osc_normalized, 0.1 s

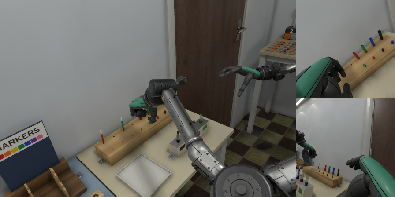R 488 -127 141, 31 79 -53, 69 19 70, 96, tips 15 -12 123, 21 106 124, 4 106 125, -13 107 122, -28 104 102. L 602 292 142, 9 -2 -100, -99 11 -10, 7, tips 17 -31 106, 18 -63 108, 6 -44 74, -10 -40 66, -22 -40 59. Base. Camera 114 709 610, 64 -57 -51, -70 -70 -10

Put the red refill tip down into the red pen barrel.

[0.000, 0.000, 0.000, 0.000, 0.000, 0.000, -1.00, 0.000, 0.000, 0.000, 0.000, 0.000, 0.000, 0.000, 0.000, 0.000, 0.000, 0.000, 0.000, 0.000, 0.000, 0.000, 0.091, 0.102, -0.006, 0.002, 0.005, 0.070, 0.86, 0.000, 0.000, 0.000, 0.000, 0.000, 0.000, 0.000, 0.000, 0.000, 0.000, 0.000, 0.000, 0.000, 0.000, 0.000, 0.000, 0.000, 0.000]
